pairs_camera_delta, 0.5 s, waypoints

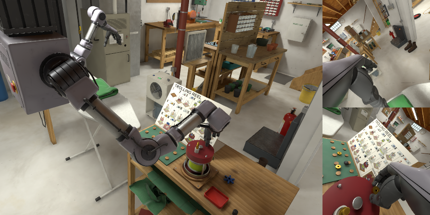R 222 165 1028, -7 86 50, 18 -48 86, 20, tips 15 28 124, 22 63 124, 5 64 124, -12 42 57, -28 39 52. L -336 -438 1459, -7 86 51, -73 30 -61, 96, tips 15 12 123, 26 -105 124, 5 -106 125, -16 -106 122, -40 -102 103. Base. Camera 805, 7 -86 -51

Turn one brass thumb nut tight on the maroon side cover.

R: position x=+1 y=+0 z=-1 rotation rx=+3.0 ry=-31.6 rz=-18.1 grip=-20 thumb thumb_x=+2 thumb_y=+21 thumb_z=-7 index index_x=-1 index_y=-8 index_z=-2 middle middle_x=+0 middle_y=-8 middle_z=-3 ring ring_x=+0 ring_y=-1 ring_z=+5 little little_x=+1 little_y=-1 little_z=+4 | L: position x=+0 y=+0 z=+0 thumb thumb_x=+0 thumb_y=+0 thumb_z=+0 | base forward=+0 left=+0 turn_left=+0.0
